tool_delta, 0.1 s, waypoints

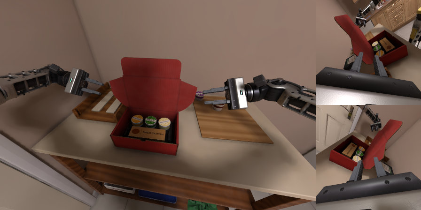R 193 232 347, -95 26 17, -7 -71 70, 33. L -264 232 419, 96 25 -12, -27 71 -65, 32. Base. Head 10 38. Camera 441, 0 61 79, 100 0 0

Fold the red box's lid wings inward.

R478525502482502585503 L478475502517502415503 B500500500 E498500
